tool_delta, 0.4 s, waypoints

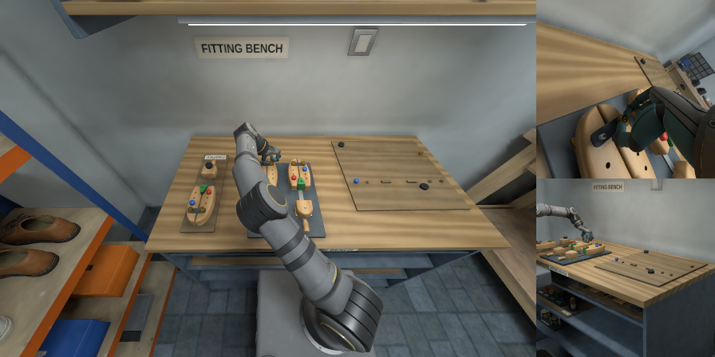R 16 562 567, -1 100 1, 92 1 40, 6, tips 14 25 90, 15 50 92, 6 36 54. Base. Head 0 49. Camera 622, 0 76 65, 100 0 0

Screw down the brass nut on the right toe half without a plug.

R499498500499499509494t501505498i501493496m500501499 B500501500 E498499
